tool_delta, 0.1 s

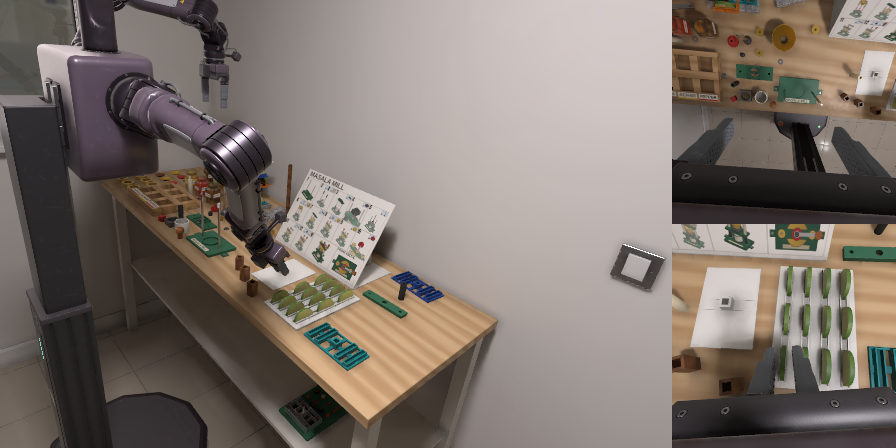R -92 604 1028, 38 81 45, 79 -3 -61, 18. L -384 227 1442, 0 100 0, 69 0 -73, 110. Base. Camera 721, 4 40 92, 99 -10 0

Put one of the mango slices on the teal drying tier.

R488495517494502512500 L500500500 B500500500
